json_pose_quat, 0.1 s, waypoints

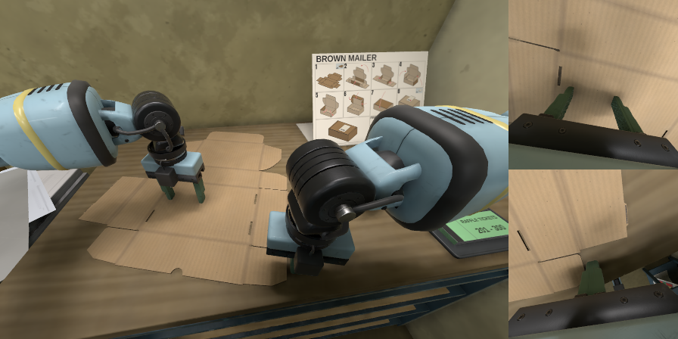R 374 -80 12, 1 -1 -100, -16 -99 0, 0. L 543 163 15, 2 0 -100, -15 -99 0, 70. Base. Head -1 40. Camera 234 -2 354, 77 -1 -64, -2 -100 0
{"right": {"position": [0.374, -0.080, 0.012], "rotation": [0.002, 0.997, -0.081, 0.003], "gripper": 0.000}, "left": {"position": [0.543, 0.163, 0.015], "rotation": [0.000, 0.997, -0.077, 0.008], "gripper": 0.070}, "base": [0.000, 0.000, 0.000], "head": [-0.017, 0.695]}

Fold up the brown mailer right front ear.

{"right": {"position": [0.374, -0.080, 0.000], "rotation": [0.006, 0.997, -0.081, -0.003]}, "left": {"position": [0.544, 0.163, 0.005], "rotation": [0.000, 0.997, -0.078, 0.004]}, "head": [-0.018, 0.693]}
